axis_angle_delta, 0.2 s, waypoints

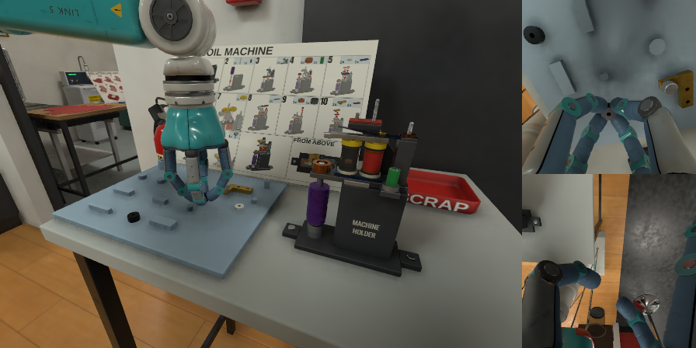R 403 -251 252, 0 0 -100, -69 -73 0, 27, tips 0 -20 111, 94 0 110, 0 20 111, -94 0 110. L 412 229 47, -1 -1 -100, 89 46 -1, 10, tips 0 11 122, 12 0 122, 0 -12 122, -12 0 122. Base. Head 22 24. Camera 162 35 216, 85 34 -41, 37 -93 0

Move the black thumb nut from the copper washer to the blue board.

right position: 0.0 0.0 0.0; gripper: 2.7; thumb: 0.0 0.0 0.0; index: 0.3 0.0 -0.3; middle: 0.0 0.0 0.0; ring: -0.2 0.0 -0.2
left position: -0.1 0.1 -1.8; rotation: 0.00 0.10 -1.00 0.5; gripper: 0.0; thumb: 0.0 -0.7 -0.4; index: -1.0 0.0 -0.5; middle: 0.0 1.1 -0.6; ring: 1.0 0.0 -0.6
base: 0.0 0.0 0.0
